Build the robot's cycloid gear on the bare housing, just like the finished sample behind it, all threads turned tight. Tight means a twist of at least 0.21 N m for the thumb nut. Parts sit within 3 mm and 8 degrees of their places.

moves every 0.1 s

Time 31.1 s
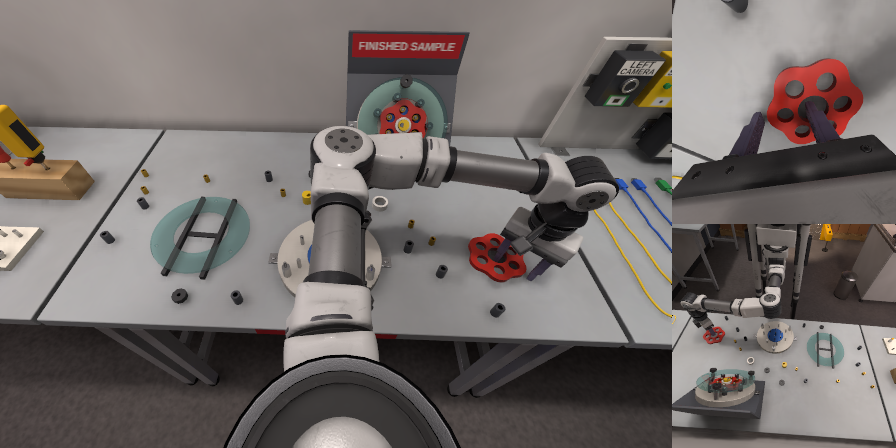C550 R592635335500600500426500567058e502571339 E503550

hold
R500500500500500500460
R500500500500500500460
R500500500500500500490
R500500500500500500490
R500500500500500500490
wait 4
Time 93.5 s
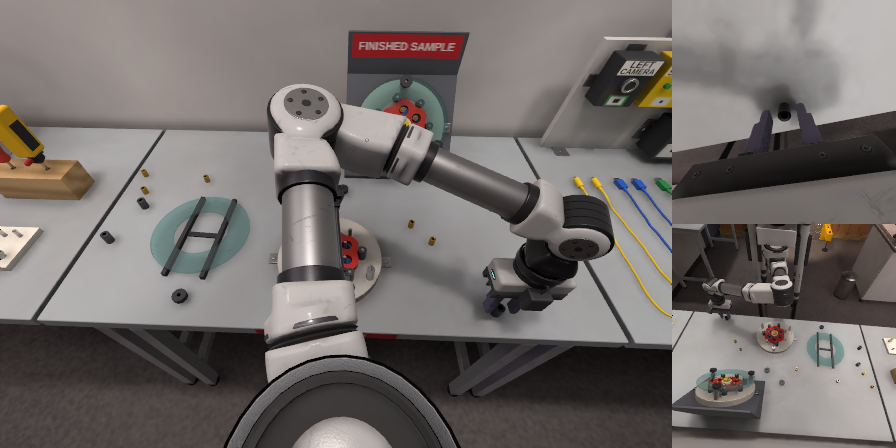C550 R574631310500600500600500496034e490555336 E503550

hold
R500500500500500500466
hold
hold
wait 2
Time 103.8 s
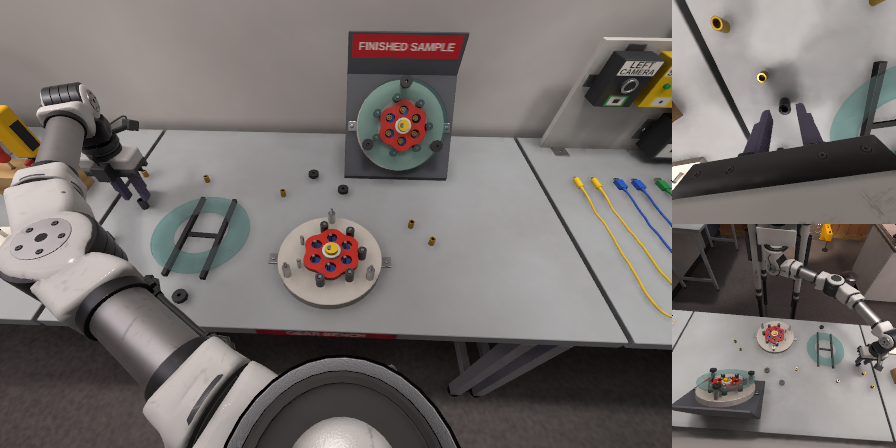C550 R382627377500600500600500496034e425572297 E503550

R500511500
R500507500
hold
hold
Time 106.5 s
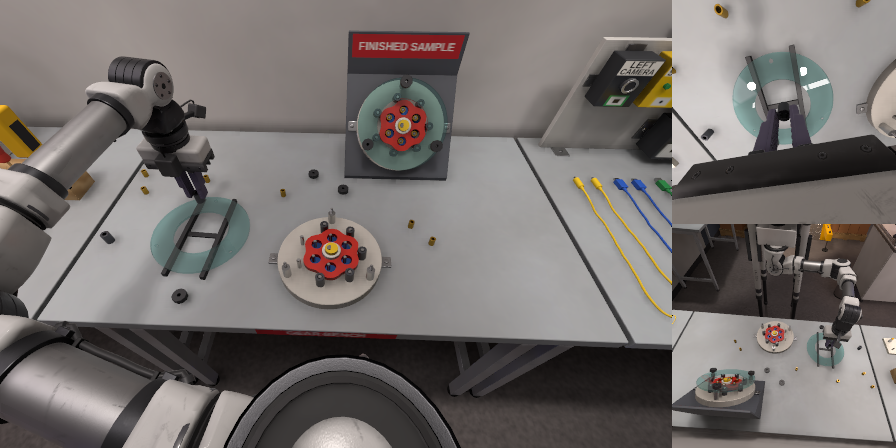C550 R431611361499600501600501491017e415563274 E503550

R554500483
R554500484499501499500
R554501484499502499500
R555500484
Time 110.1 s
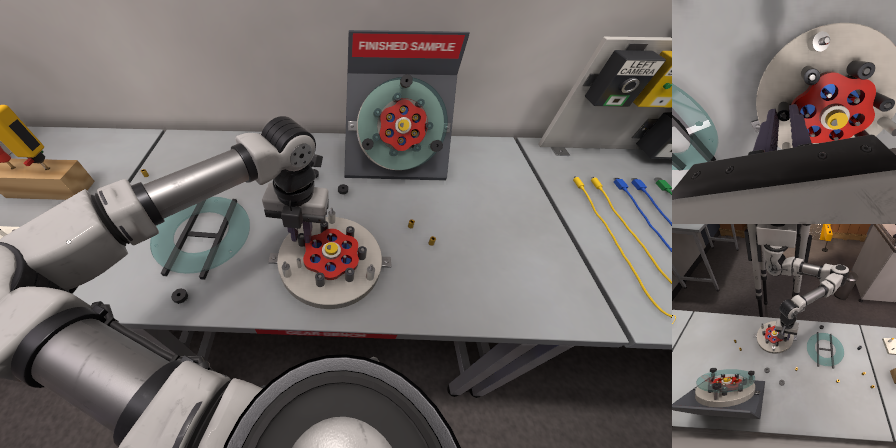C550 R482626345500600500599500486017e418566283 E503550

hold
R499500500500500500510
R499500500500500500508
hold
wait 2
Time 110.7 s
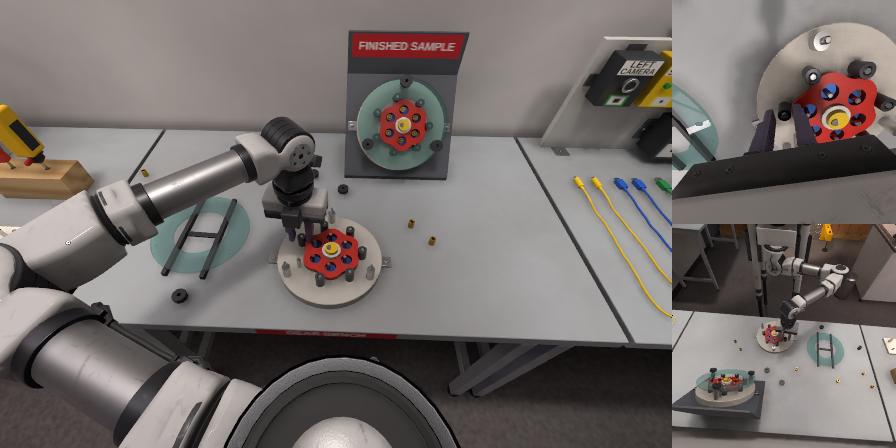C550 R481626346500600500599500486025e418566283 E503550

hold
hold
R500494500
R497485501
R488477501
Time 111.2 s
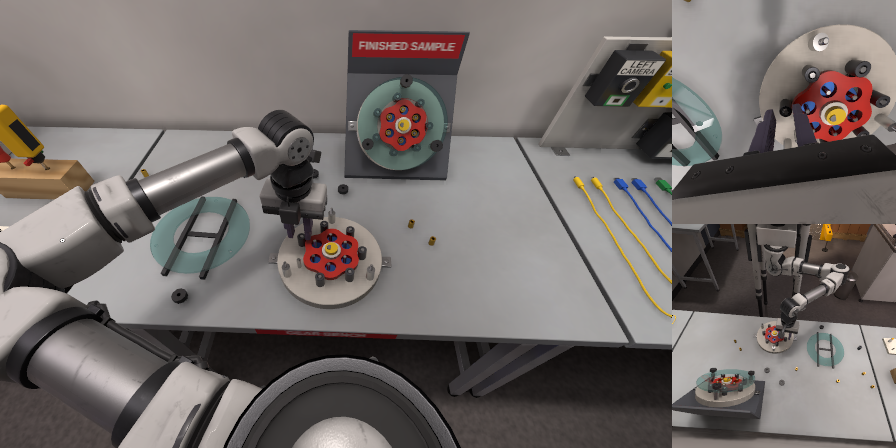C550 R481623346500600500599500486025e418565282 E503550

R475475501500500500509
R461480502
R449488503
R442496503
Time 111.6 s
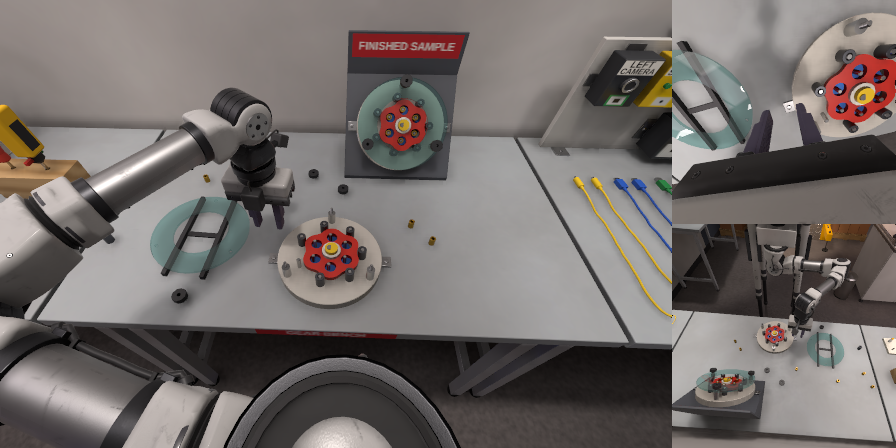C550 R464616347500600500599500486034e415562273 E503550

R440499503
R440500503
R440500503
R440501503
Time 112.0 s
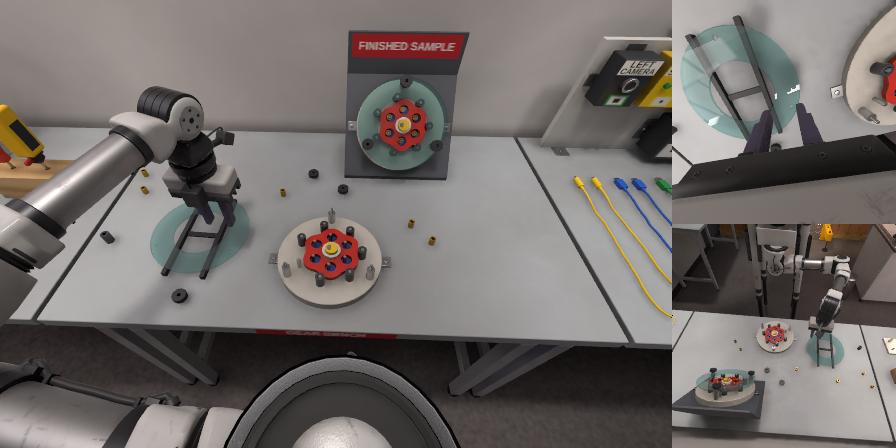C550 R439615348500600500599500486034e413564263 E503550

R441501503e497508487
R441500503e498507491
R441500503
R440500503
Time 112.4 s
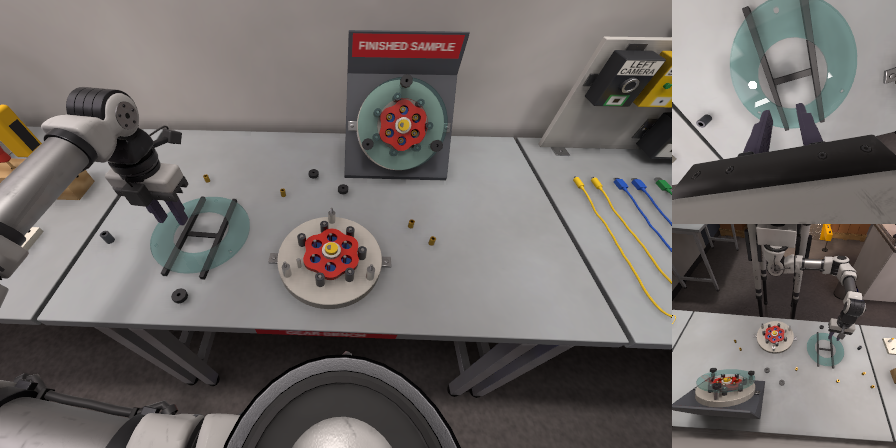C550 R415616349500600500599500486034e412566260 E503550

R441500503
R441500503
R441500504
R443502504
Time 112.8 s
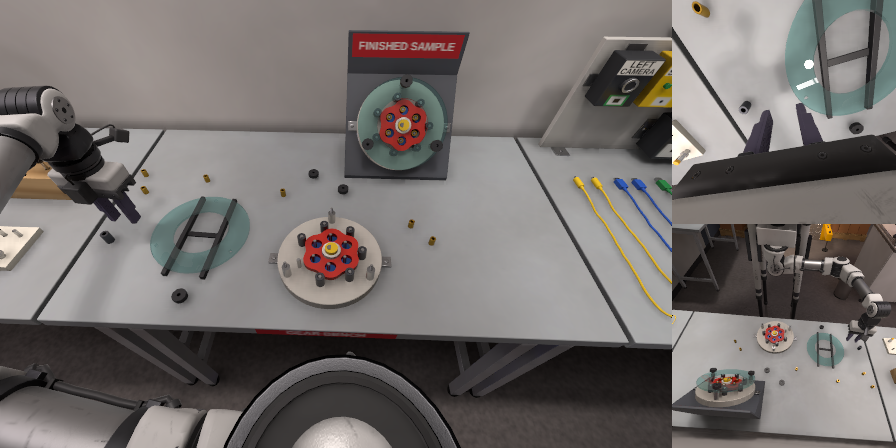C550 R391616350500600500599500486034e412566263 E503550

R446506504
R455512503
R468518502
R482519502
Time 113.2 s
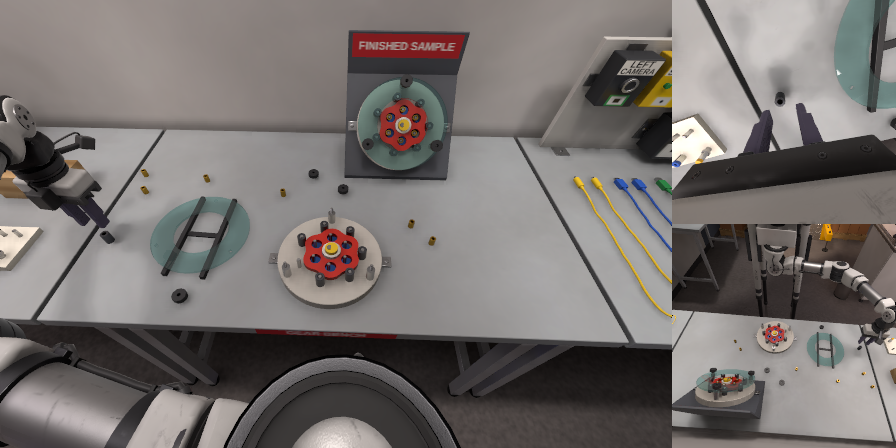C550 R374621350500600500599500486034e413568269 E503550

R493514502
R498508501
hold
hold
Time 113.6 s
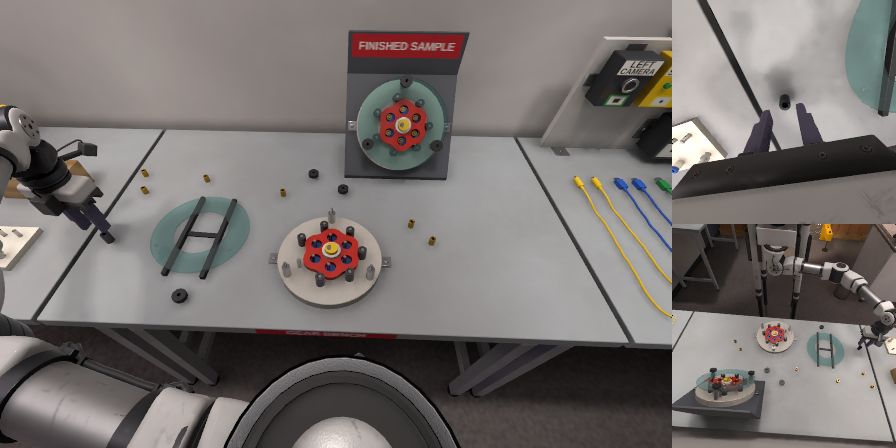C550 R373624351500600500599500486034e413570270 E503550

hold
hold
R501506501
R501513501
R501517501
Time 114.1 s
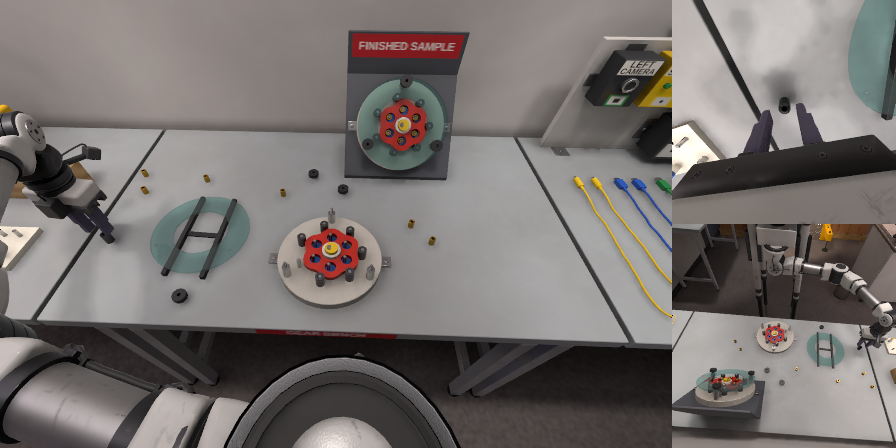C550 R373627351499600500599501486034e413571270 E503550

R500515500
R500511500
R500506500
R500502500
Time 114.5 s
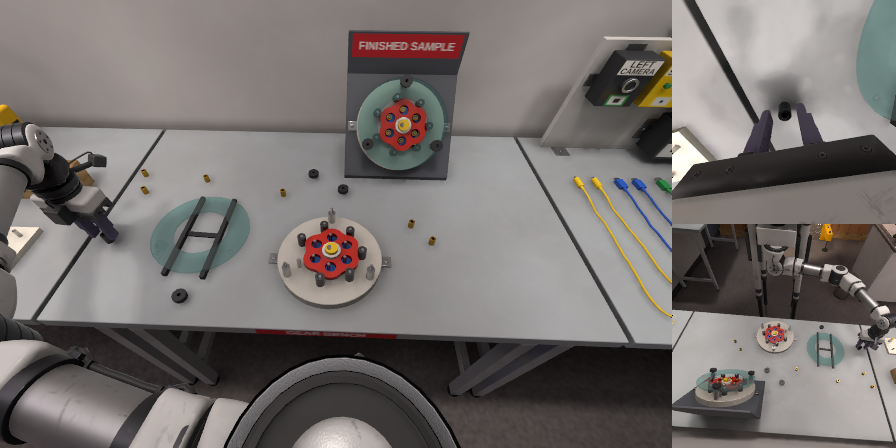C550 R373631351499600500599500486034e413574270 E503550

hold
R500500500500500500466
hold
hold
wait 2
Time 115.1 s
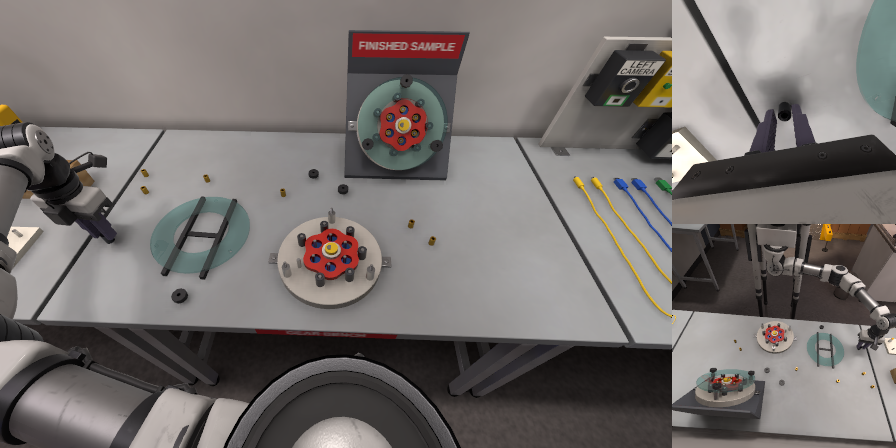C550 R373631351500600500599500486018e413574270 E503550

hold
hold
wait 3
R500491500
R501480500
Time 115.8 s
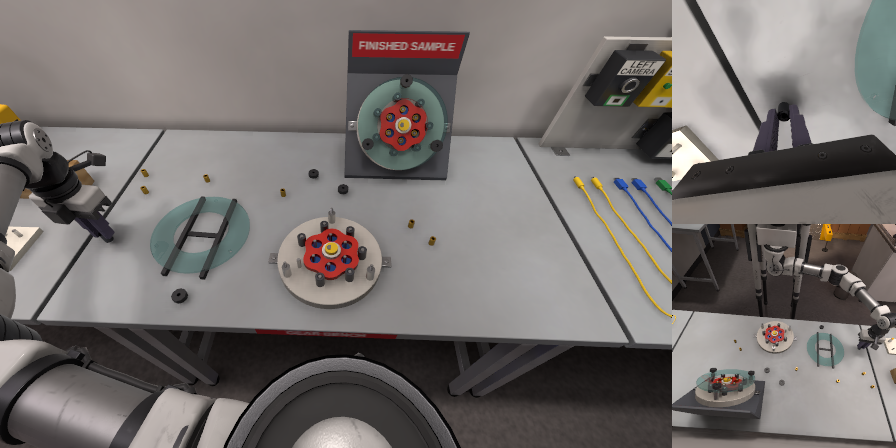C550 R373629351499600500599501486017e413573270 E503550

R504467499
R510461498
R523461496
R539468493500501499500
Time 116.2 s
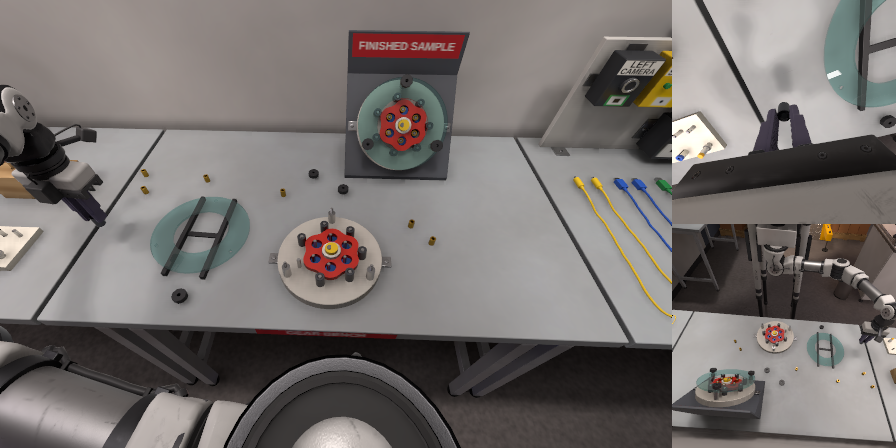C550 R380614350499600500599501486017e413566268 E503550

R550482490500502499500
R556492489
R558499489499501499500e497503480
R558500490499502499500e498503484
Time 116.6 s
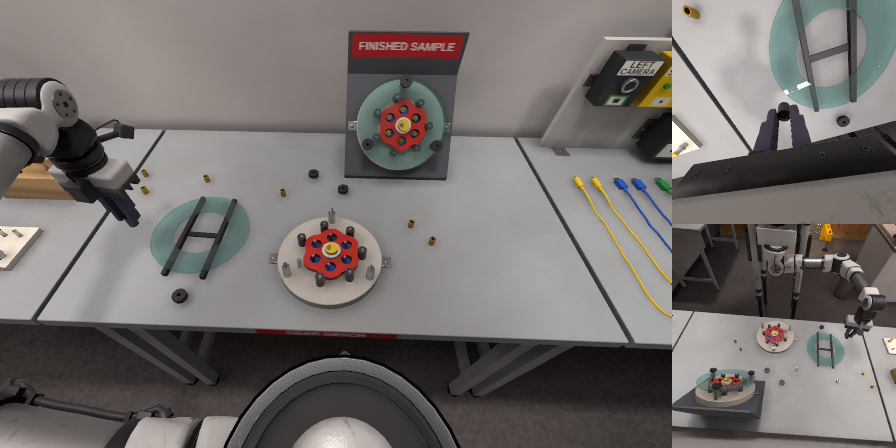C550 R402611346499600500599501483017e412563258 E503550

R558501490
R558501489500501499500
R559500489500501499500
R559500489500502499500
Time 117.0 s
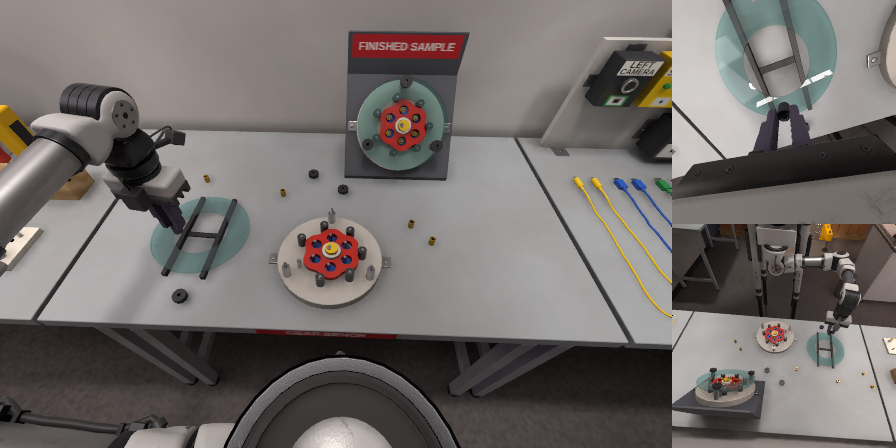C550 R426611341499600500598501481017e412563253 E503550

R559501489
R558501489500501500500
R559500490500501500500
R559500490500502499500
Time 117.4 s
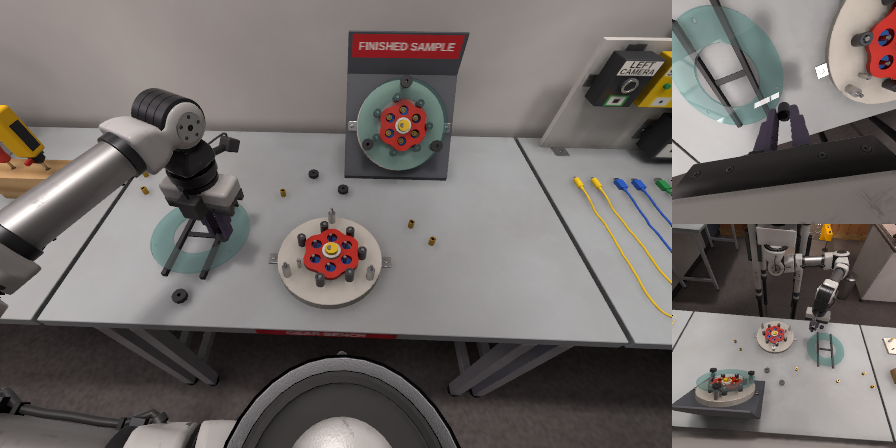C550 R449611337499600500598501479017e412561255 E503550

R559500490
R557501489499502499500
R554503490
R550507491e505499527
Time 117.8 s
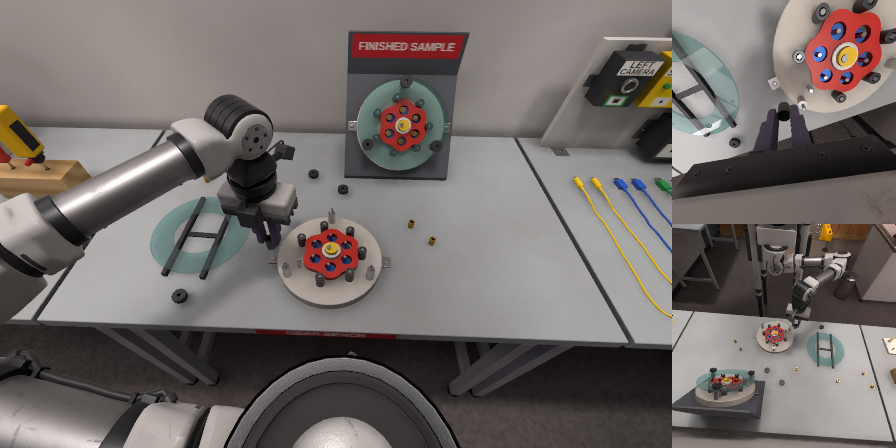C550 R472612333499600500597501477017e413558264 E503550

R538513494500501499500e504505523
R524518496500502499500
R511516498
R505510499
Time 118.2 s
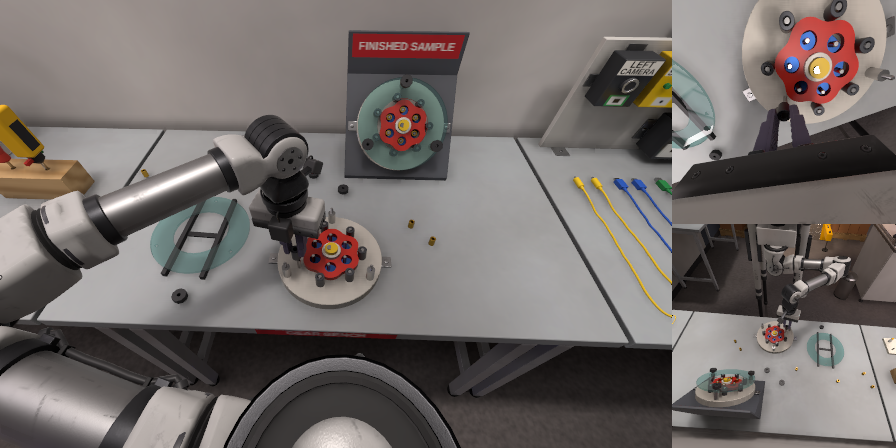C550 R481618331500600500597500476017e415560271 E503550

hold
R500501500
hold
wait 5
R501501500
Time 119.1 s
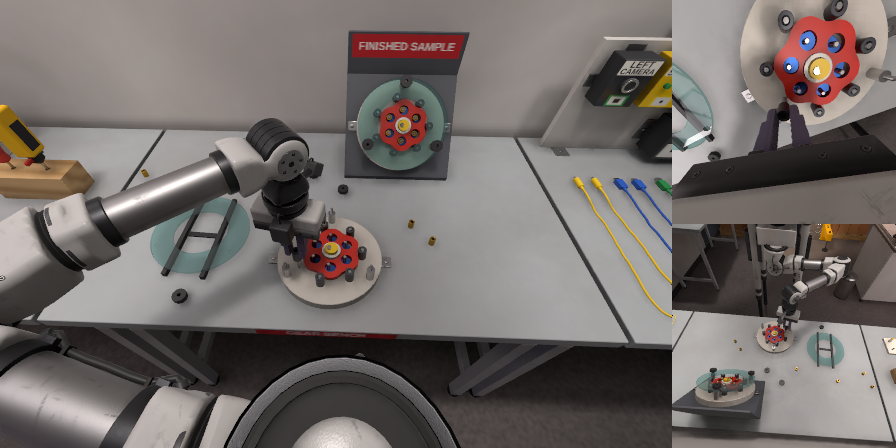C550 R481619331500600500597500476017e415561271 E503550

R501503500
R501504500
R500505500
R500506500
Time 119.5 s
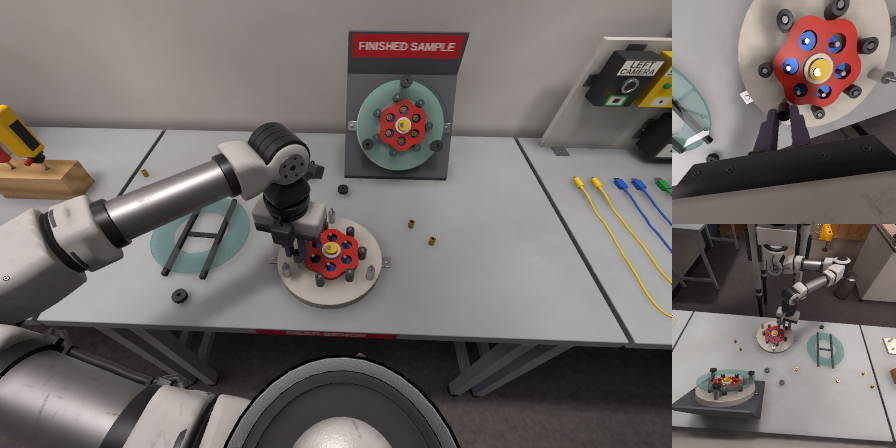C550 R481620331500600500597500475017e414562271 E503550

R500507500
R500506500
R500506500
R500506500
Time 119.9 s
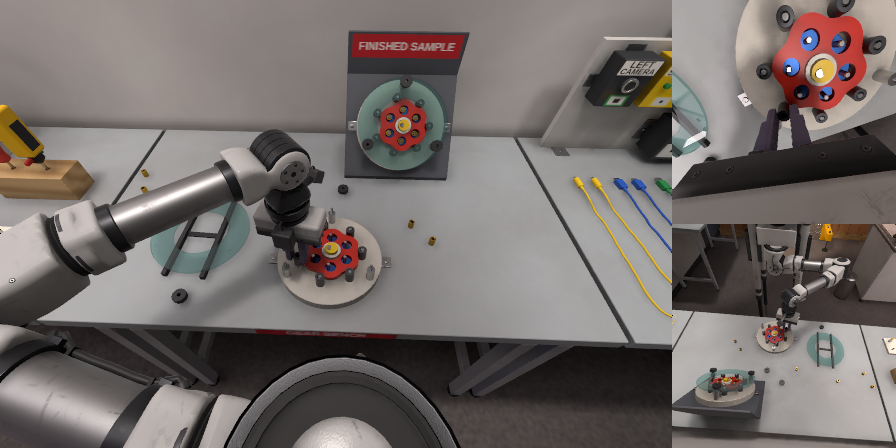C550 R481623331500600500597500475017e414563271 E503550

R500506500
R500506500
R500506500
R500506500
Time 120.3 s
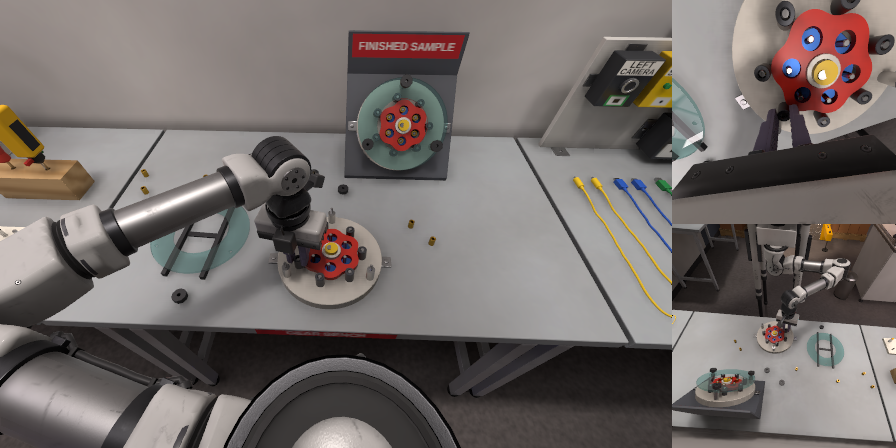C550 R481626331500600500597500475017e414564271 E503550

R500504500
hold
hold
R500500500500500501510
R500500500500500501508
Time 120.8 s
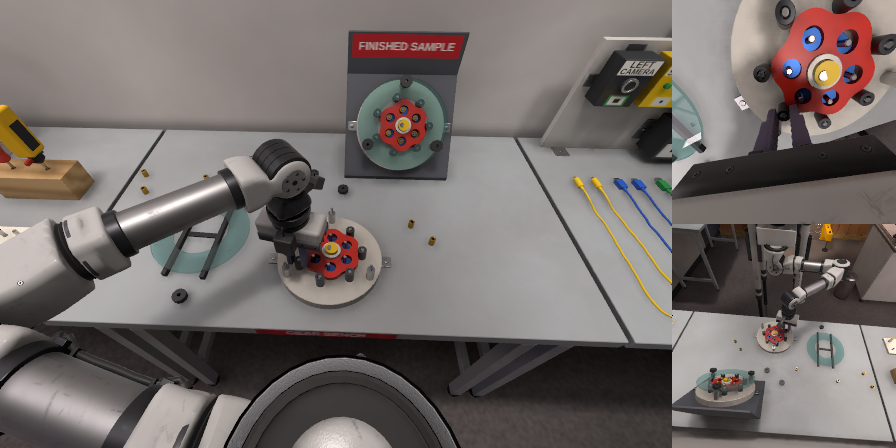C550 R481626331500600500597500476017e414564272 E503550

hold
hold
hold
hold
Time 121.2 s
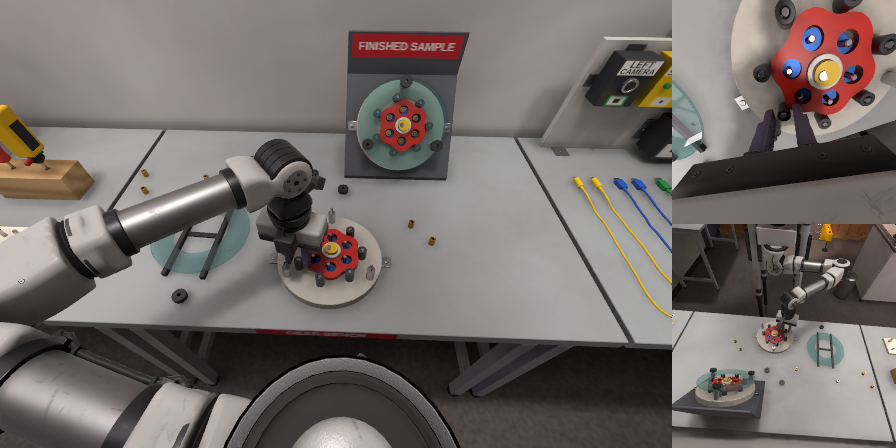C550 R481626331500600500597500475025e414564272 E503550

hold
R499494501
R499485503
R497478512
R494475524500500500504
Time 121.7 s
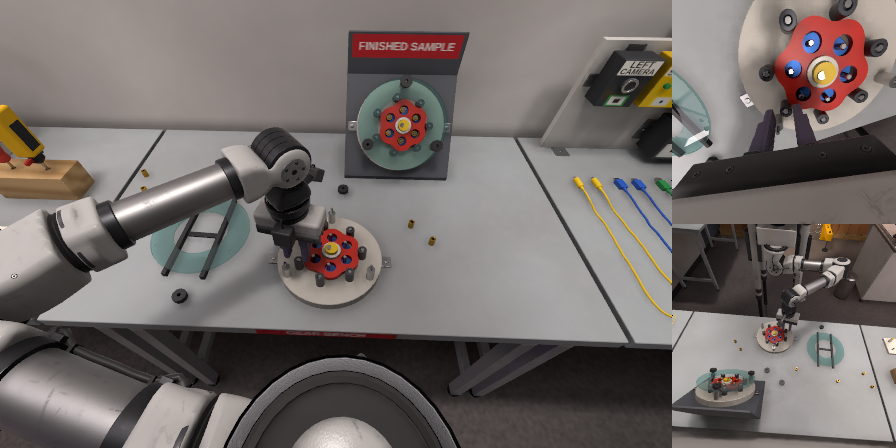C550 R481621333499600500597500476025e415562273 E503550

R490480538
R487489548
R486496554
R485499557
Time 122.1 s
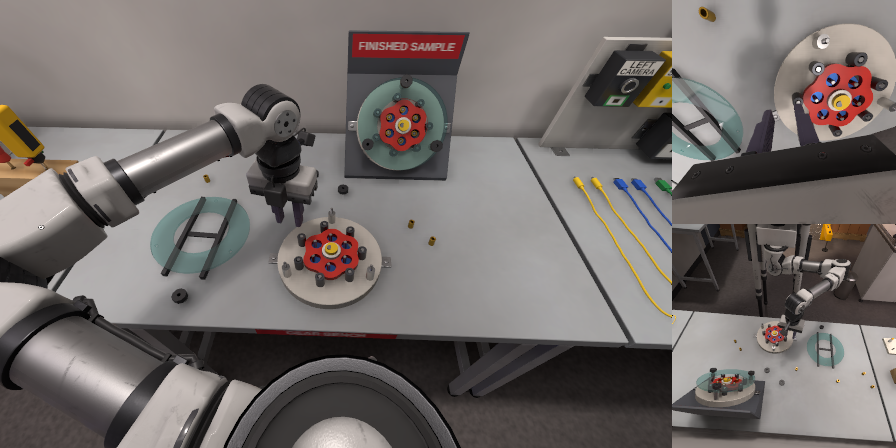C550 R476616351500600499597500476029e419559283 E503550

R485500557501500500500
R484501557
R485505555
R486510552
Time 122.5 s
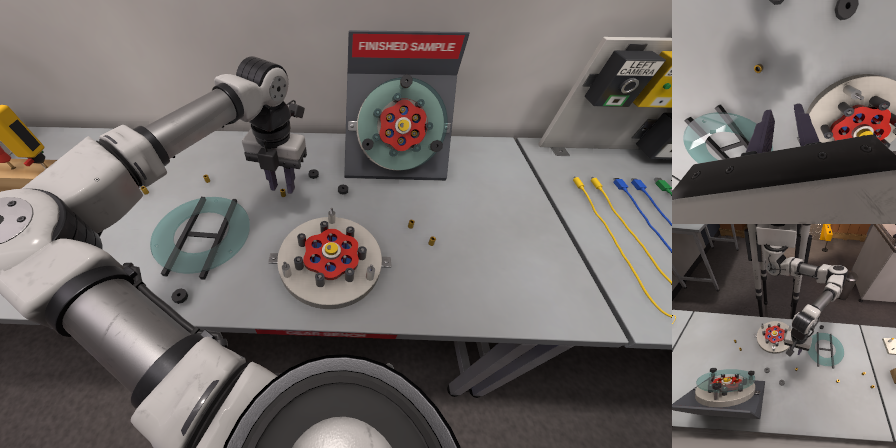C550 R470616374500600500597500476029e426561296 E503550

R489517541
R492522528
R496522514
R498516506
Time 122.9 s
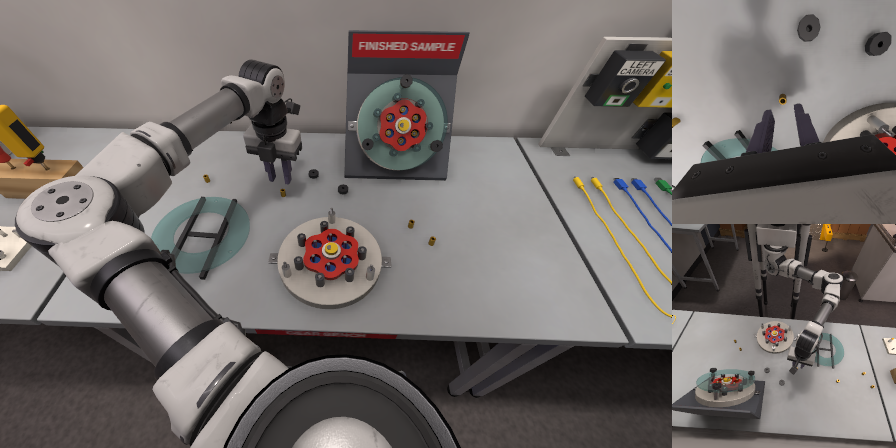C550 R466623387500600500597500476029e431565304 E503550

R499509502
hold
R500501500
hold
hold
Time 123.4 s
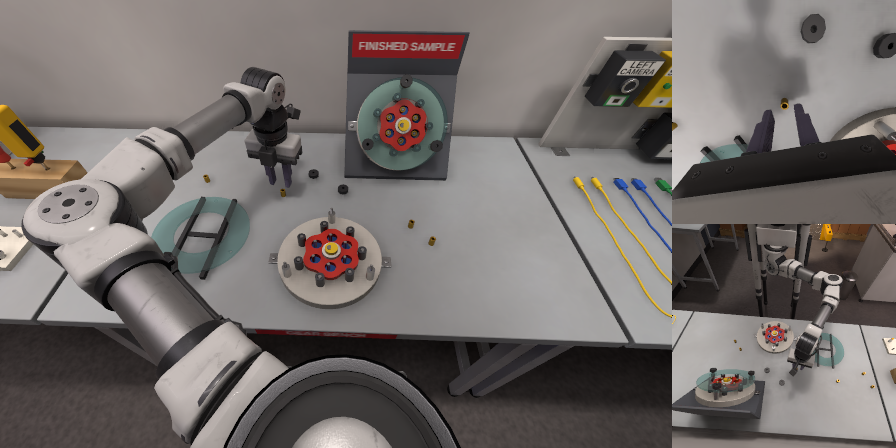C550 R466626387500600500597500476029e431566305 E503550

R501506500
R501513500
R500516500e499511500
R500515500e499512500
